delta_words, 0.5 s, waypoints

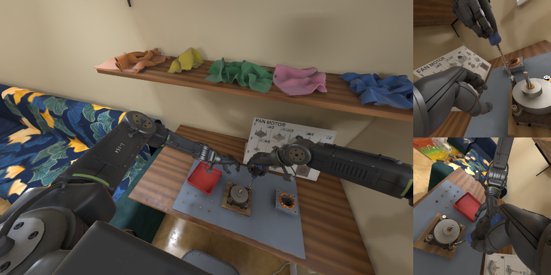R 203 510 299, 3 100 -3, -86 4 51, 21, tips 13 19 104, 20 53 105, 6 53 106, -9 36 47, -18 35 43. L 134 612 365, 39 91 -17, -91 35 -23, 26, tips 12 -20 104, 20 -59 106, 5 -58 105, -8 -34 55, -18 -33 50. Base. Camera 753, 0 71 70, 100 0 0

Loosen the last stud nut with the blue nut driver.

R up 3 away 2 tipaway 1 cw 59 tipleft 1 close 15t500513497i499495498m499493497r500499500l500500500 L right 0 open 1t500500500i500500499m500500500r500500500l500500499 B500500500
